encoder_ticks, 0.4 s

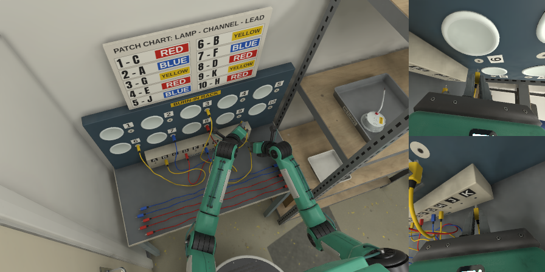R joints 19 8 -7 91 25 -66 16, 711 -193 844, 64 33 -69, 0 -91 -42, 11. L joints 38 -9 -33 71 26 -43 55, 759 -162 959, 64 -64 -42, 0 -54 84, 11. Torso joints 692. Base. Camera 211 210 2031, 45 -16 -88, -32 -95 1
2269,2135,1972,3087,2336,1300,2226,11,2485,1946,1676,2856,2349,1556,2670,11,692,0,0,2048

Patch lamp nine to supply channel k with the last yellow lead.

2296,2136,1971,3046,2349,1305,2214,0,2514,1945,1678,2805,2386,1576,2639,0,692,0,0,2048
